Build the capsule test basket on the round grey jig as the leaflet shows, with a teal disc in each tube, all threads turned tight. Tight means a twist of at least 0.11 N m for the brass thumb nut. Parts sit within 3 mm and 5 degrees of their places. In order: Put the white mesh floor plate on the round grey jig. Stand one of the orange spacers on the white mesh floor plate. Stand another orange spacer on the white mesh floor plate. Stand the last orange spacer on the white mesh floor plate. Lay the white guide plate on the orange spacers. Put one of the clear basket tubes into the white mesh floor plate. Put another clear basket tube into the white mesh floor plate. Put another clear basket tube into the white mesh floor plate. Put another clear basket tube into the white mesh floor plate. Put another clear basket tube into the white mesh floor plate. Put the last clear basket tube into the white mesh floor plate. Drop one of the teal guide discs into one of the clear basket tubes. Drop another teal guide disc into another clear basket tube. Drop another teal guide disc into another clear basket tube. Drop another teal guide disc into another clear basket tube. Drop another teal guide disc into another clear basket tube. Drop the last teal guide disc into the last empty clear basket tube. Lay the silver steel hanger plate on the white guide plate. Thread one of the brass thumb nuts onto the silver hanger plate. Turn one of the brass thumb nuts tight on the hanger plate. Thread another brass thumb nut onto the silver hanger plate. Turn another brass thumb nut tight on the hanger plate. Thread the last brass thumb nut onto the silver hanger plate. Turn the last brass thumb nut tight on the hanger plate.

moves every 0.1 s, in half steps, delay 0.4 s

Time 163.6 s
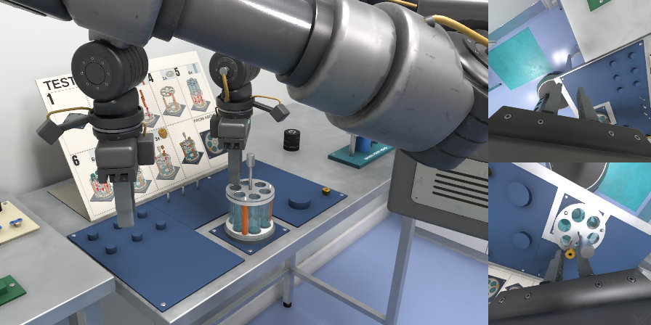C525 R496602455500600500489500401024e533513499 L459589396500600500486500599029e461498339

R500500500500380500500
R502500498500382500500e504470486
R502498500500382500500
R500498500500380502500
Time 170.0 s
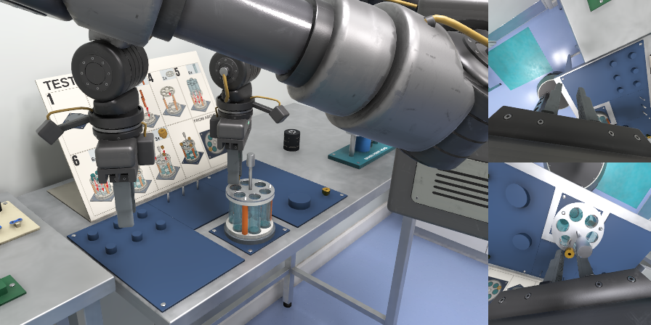C525 R496603455500600500495500400024e533513499 L459589396500600500486500599029e461498339

R500500500500380500500
R500500500500380500500
R500498502500380500500e504470482
R502498500500380500500
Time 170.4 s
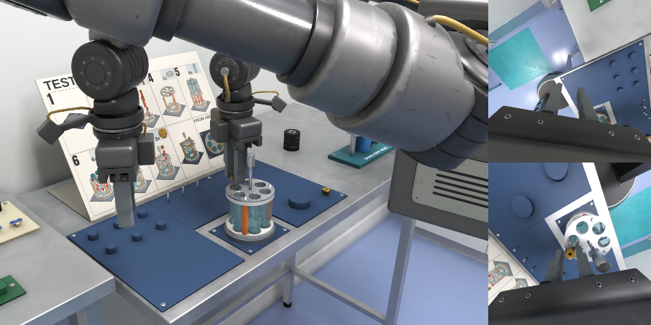C525 R496603455500600500562500421024e534508497 L459589396500600500486500599029e461498339

R502498500500380500500
R502500498500380500500
R500500502500380502500e503486490
R500500500500378502500e500496498
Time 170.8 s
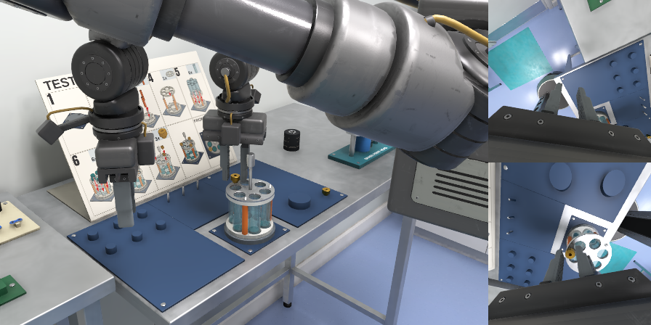C525 R496602455500600500600500493024e535503494 L459589396500600500486500599029e461498339

R500500500500380500500e500500500
R500500500500380500500e500504504
R500500500500380500500
R500498500500382500500e500498500
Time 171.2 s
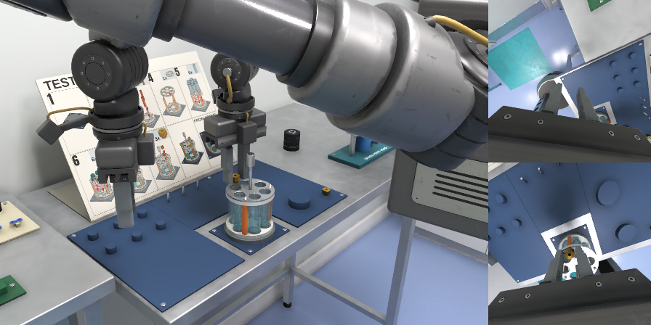C525 R496603455500600500573500569024e535498491 L459589396500600500486500599029e461498340

R500498500500382500500e500498500
R500500500500380500500e500504504
R500500502500378500500e500502502
R500500500500380500500e502500502
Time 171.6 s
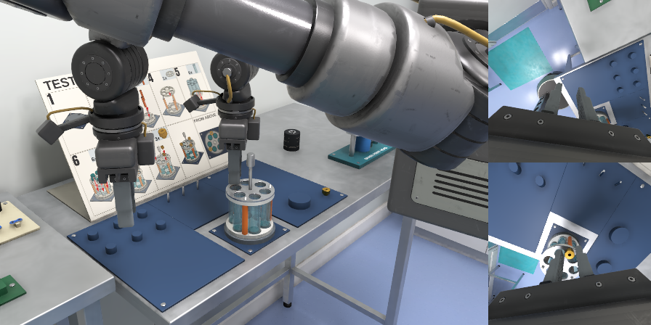C525 R496602455500600500488500599024e535498490 L459589396500600500486500599029e461498339

R502500500500380500500e502498500
R502500500500380500500e502496498
R500500500500380500500e500500502
R500500500500380500500e500500500
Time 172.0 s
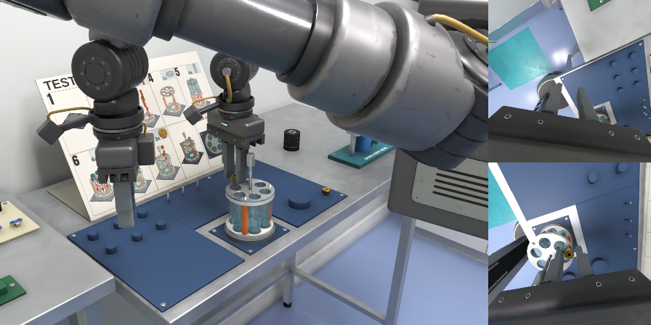C525 R496602455500600500418500558024e535498491 L459589396500600500486500599029e461498340

R500500500500380500500e500502502
R500500500500380500500
R500500500500396500476
R502500500500472500500
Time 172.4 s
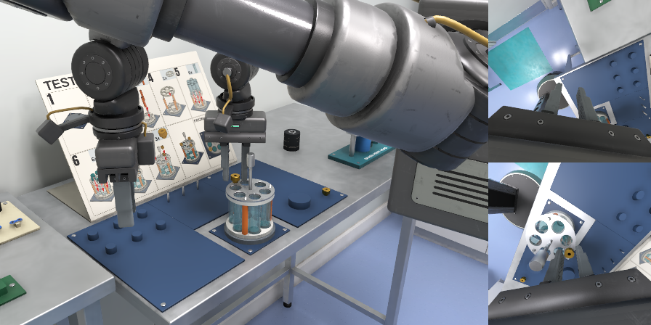C525 R496602455500600500402500479024e535498491 L459589396500600500486500599029e461498339

R502500500500556500500
R500500500500608500500
R500500500500620500500
R500500500500620500500
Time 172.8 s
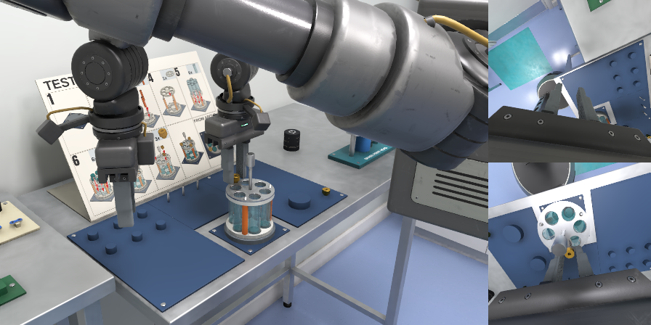C525 R496603455500600500434500425024e535497489 L459589396500600500486500599029e461498339

R500500500500620500500
R500500500500622500500
R500500500500620500500
R500500502500620500500
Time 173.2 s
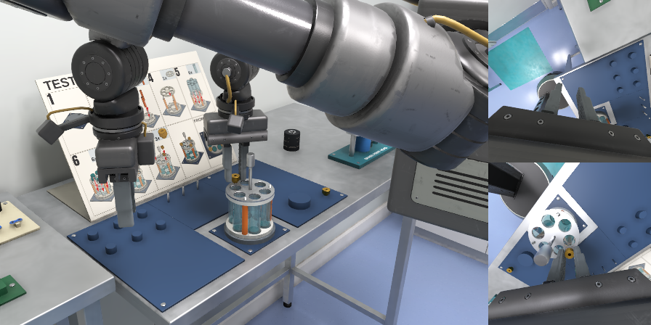C525 R496603455500600500400500496017e535502493 L459589396500600500486500599029e461498339

R500500502500620500500
R500500500500620500500e499522512
R500500500500620502500e499510506
R500500500500620500500e500502502
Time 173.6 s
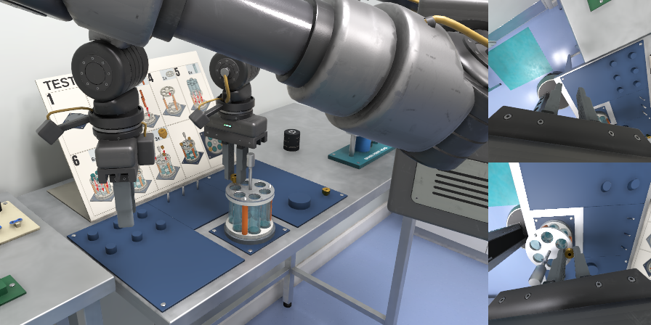C525 R496603455500600500430500571016e534508497 L459589396500600500486500599029e461498339

R500500500500620500500
R500500500500620500500e500500500
R500500500500620500500e502498502
R500500502500618500500e502494500
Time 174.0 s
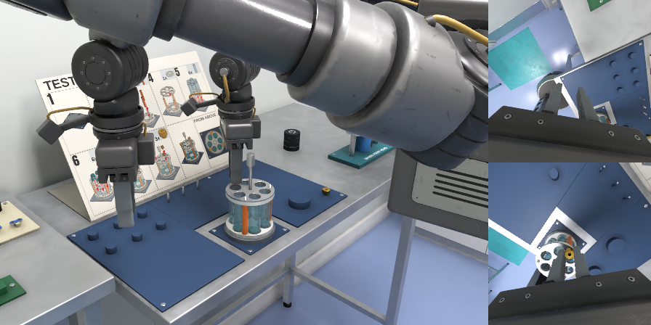C525 R496603455500600500495500600017e534511498 L459589396500600500486500599029e461498339

R500500502500620500500e500500500
R500500502500620500500e500496498
R500500502500620500500
R500500500500620500500e500498498
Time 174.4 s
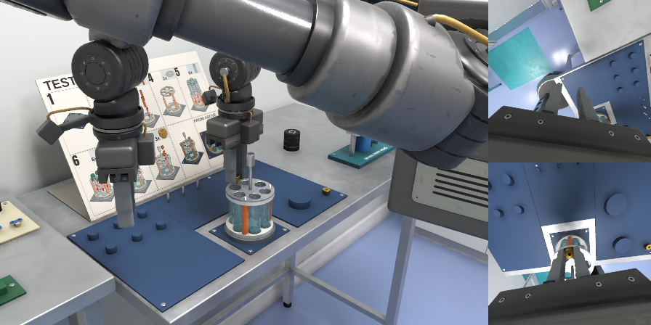C525 R496603455500600500577500564016e534512499 L459589396500600500486500599029e461498339

R500500500500622500500
R500500502500620500500e500492496
R500500502500620500500
R500500502500620500500e500492496
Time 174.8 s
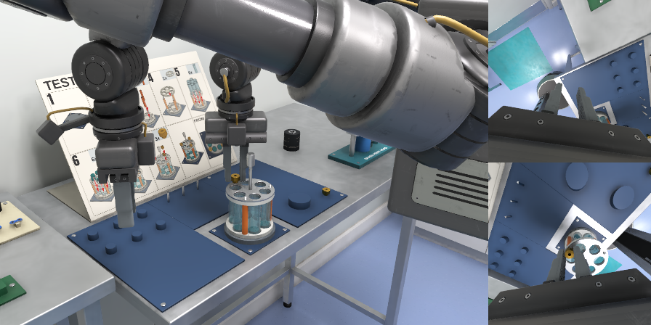C525 R496603455500600500600500497017e534512499 L459589396500600500486500599029e461498339

R500500500500620500500
R500500500500620500500e500508504
R500500500500612500510
R500500502500574500507
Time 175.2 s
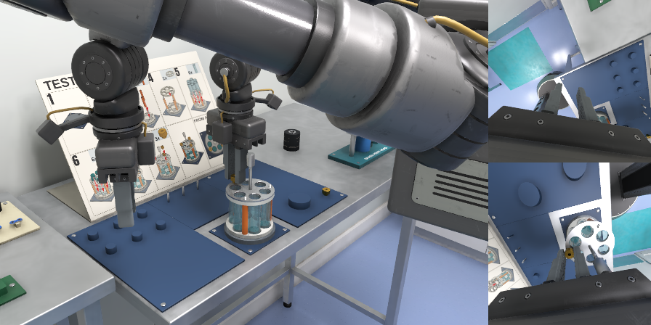C525 R496603455500600500565500424016e534512499 L459589396500600500486500599029e461498339

hold
R500500500498506500500
hold
hold
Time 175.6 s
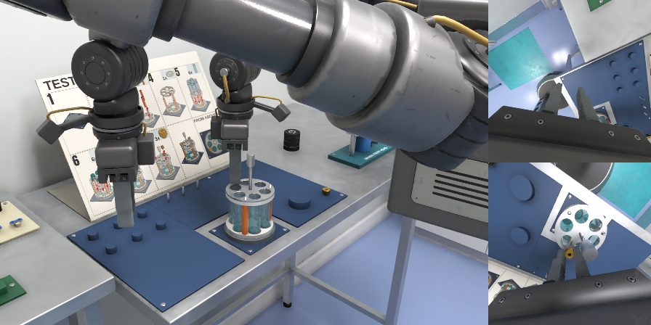C525 R496603455500600500488500401020e533514499 L459589396500600500486500599029e461498339

R500498500500454500500
R500498500500408500500
R502500500502382500500e502468486
R502500500500380500500
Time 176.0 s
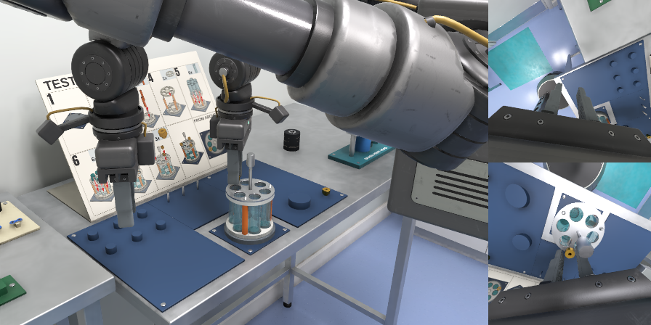C525 R496603455500600499486499401023e533515500 L459589396500600500486500599029e461498339

R500500500500380500500
R500500500500380500500e504472486
R502500500500378500500
R502498500500380500500
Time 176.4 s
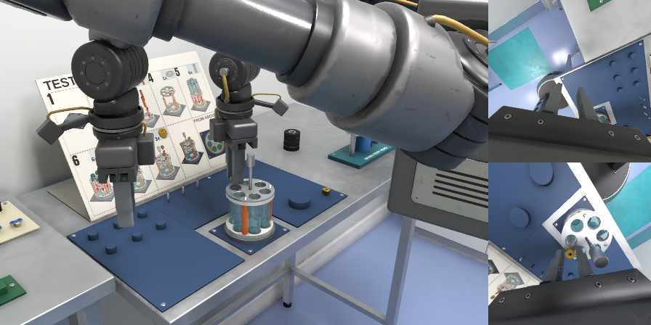C525 R496603455500600500553500415023e534510498 L459589396500600500486500599029e461498340

R500498498500380502500e504470484
R500500500500380502500
R500500500500380500500
R500500500500380500500
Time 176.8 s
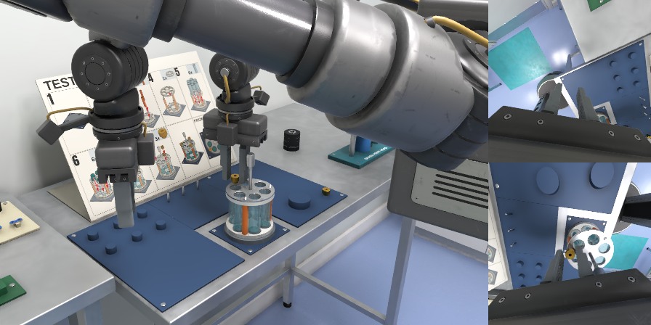C525 R496603455500600500598500482023e534505495 L459589396500600500486500599029e461498339

R500498500500380500500e503484490
R502500500500380500500e502496500
R502500500500380500500
R500500502500382500500e500498498
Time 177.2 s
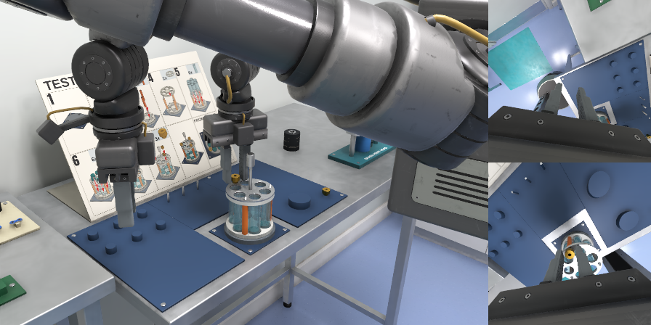C525 R496603455500600500580500560023e535499491 L459589396500600500486500599029e461498340

R500498502500380500500e500498498
R500500500500380500500e499506506
R500500500500380502500
R500500500500380500500e500502502
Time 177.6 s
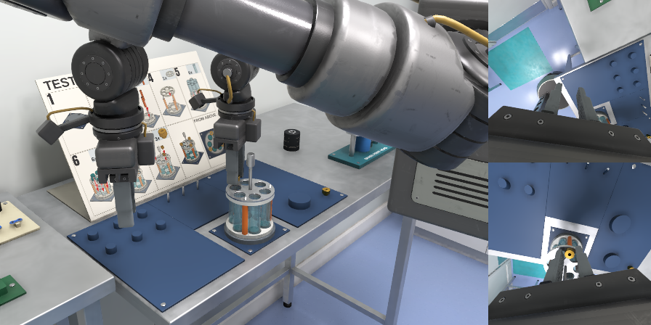C525 R496603455500600500509500600023e535498490 L459589396500600500486500599029e461498340

R500500500500380500500
R500500498500380500500e500502502
R500498500500382500500e500504504
R502500500500382500500
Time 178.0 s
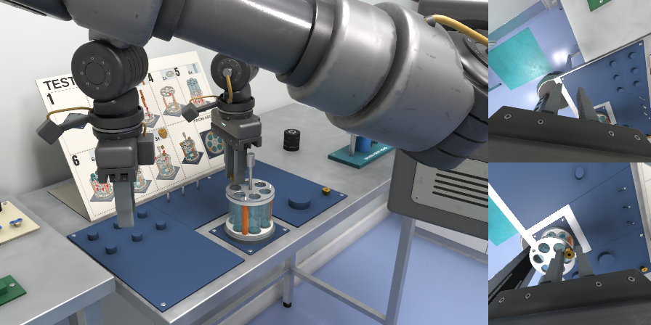C525 R496603455500600500433500574023e535498491 L459589396500600500486500599029e461498339

R500500502500380500500e500502502
R500500500500378500500
R500500500500380500500
R500498500500396500476
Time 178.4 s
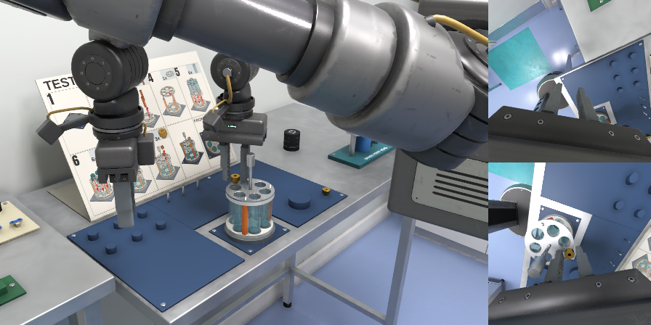C525 R496603455500600500400500501023e535498491 L459589396500600500486500599029e461498339

R502500500500472500500
R502500500500558500500
R502500500500608500500
R500500502500620500500
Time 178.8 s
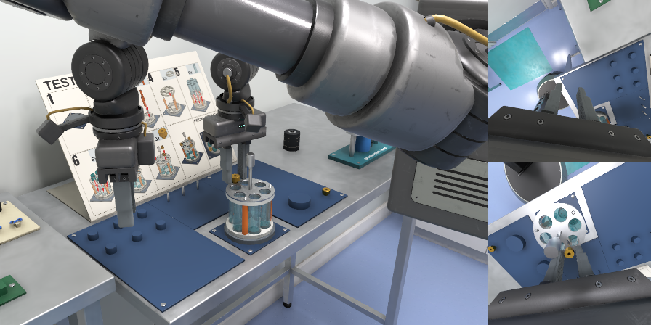C525 R496603455500600500424500435023e535497489 L459589396500600500486500599029e461498339

R500500500500620500500
R500500500500622500500
R500500500500620500500
R500500500498620500500
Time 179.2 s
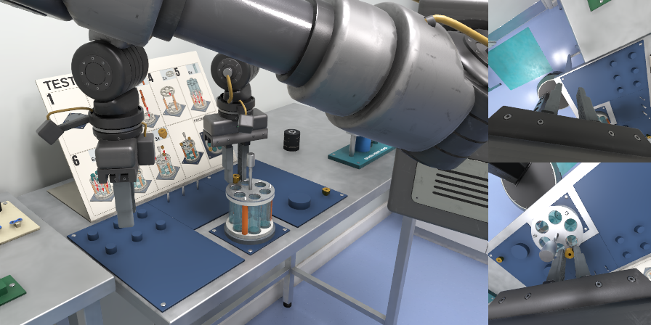C525 R496603455500600500403500476017e535500492 L459589396500600500486500599029e461498339

R500500500498620500500
R500500500500620500500
R500500500500620500500
R500500500500620500500
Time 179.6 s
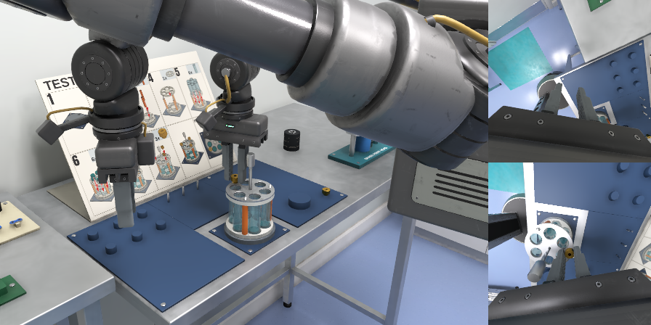C525 R496603455500600500412500547017e534504495 L459589396500600500486500599029e461498339

R500500500500618500500e500504502
R500500502500620500500
R500500502500620500500e500492496
R500500500500620500500
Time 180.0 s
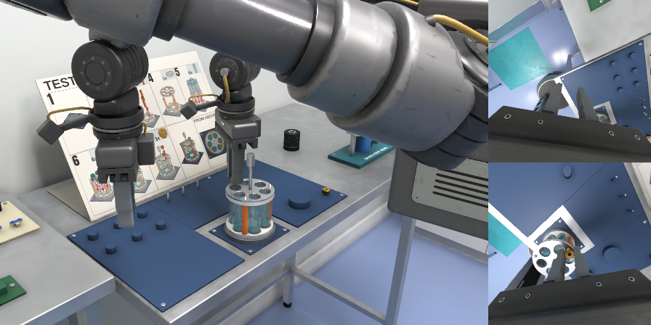C525 R496603455500600500475500597017e534510498 L459589396500600500486500599029e461498339

R500500500500620500500e500496498
R500500500500620500500e500500500
R500500502500620500500e500494498
R500500502500620500500e500500500
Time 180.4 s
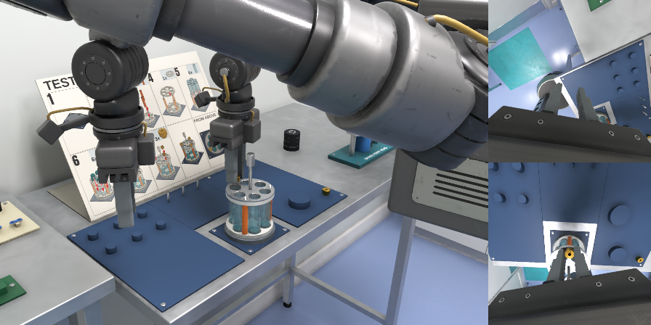C525 R496603455500600500563500578017e534512499 L459589396500600500486500599029e461498339

R500500502500620500500e500498498
R500500502500620500500e500500500
R500500502500620500500e500504502
R500500500500620500500e500500500
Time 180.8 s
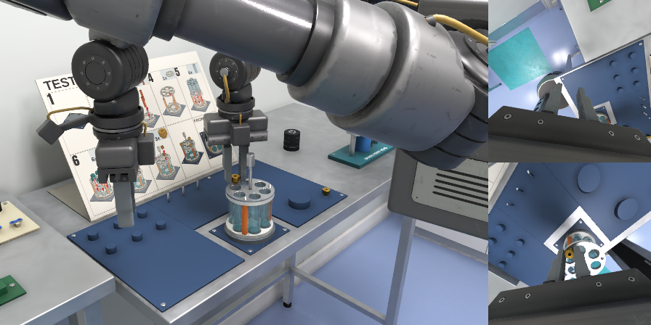C525 R496603455500600500600500506017e534511498 L459589396500600500486500599029e461498340

R500500500500622500500e500502500
R500500500500620500500e500496498
R500500500500620500500
R500500502500612500510e499514506
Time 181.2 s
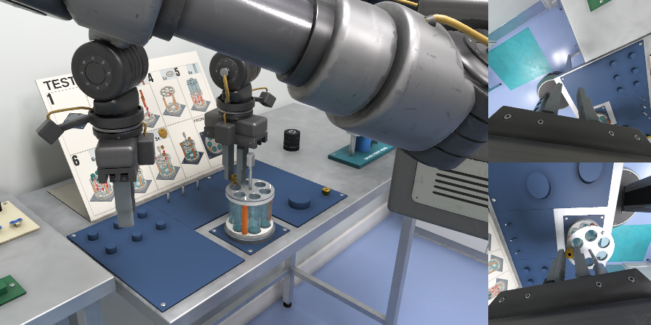C525 R496603455500600500572500430017e534512499 L459589396500600500486500599029e461498339

R500500502500574500507
R500500502500532500500
hold
hold
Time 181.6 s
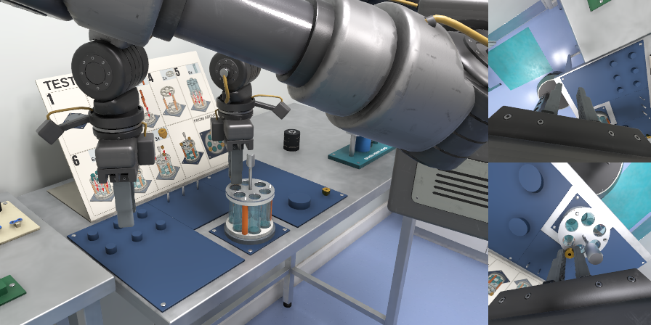C525 R496603455500600500499500400017e533513499 L459589396500600500486500599029e461498339

hold
R502500500500454500500
R500500500500408500500
R500500500500382500500e503472490
R500500500500380500500
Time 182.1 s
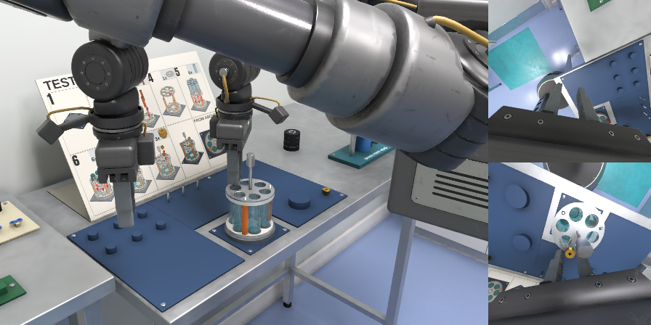C525 R496603455500600500484500401024e533514499 L459589396500600500486500599029e461498339

R502498498500380500500
R500498498500380500500e504470486
R500500500500380500500
R500500502500380500500
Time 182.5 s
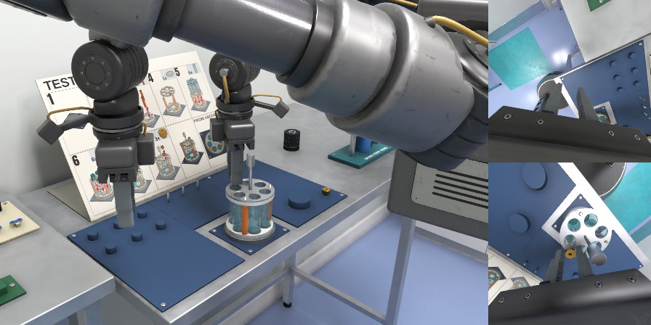C525 R496603455500600500544500410024e534509497 L459589396500600500486500599029e461498339

R502500500500380500500e504468482
R502500500500380500500
R500498500500380500500
R500500500500380500500e503486492
